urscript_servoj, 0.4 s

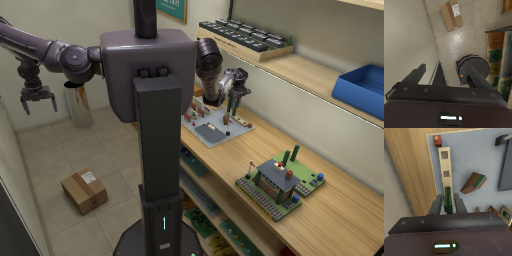R joints 22 18 37 62 40 -90 82, 424 -587 92, 0 1 -100, -29 96 1, 30. L joints -48 121 12 96 -48 16 118, 436 462 208, 0 0 -100, 0 -100 0, 110. Torso joints 895. Base. Camera -814 142 941, 76 -28 -59, -31 -95 5
servoj([0.3924, 0.3140, 0.6461, 1.0748, 0.7047, -1.5773, 1.4335]) # right
rq_move(184) # right
servoj([-0.8398, 2.1070, 0.2131, 1.6675, -0.8434, 0.2850, 2.0645]) # left
rq_move(0) # left
set_torso([0.895])
set_base([0.000, 0.000, 0.0000])

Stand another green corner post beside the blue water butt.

servoj([0.3930, 0.3129, 0.6491, 1.0759, 0.7035, -1.5774, 1.4320]) # right
rq_move(254) # right
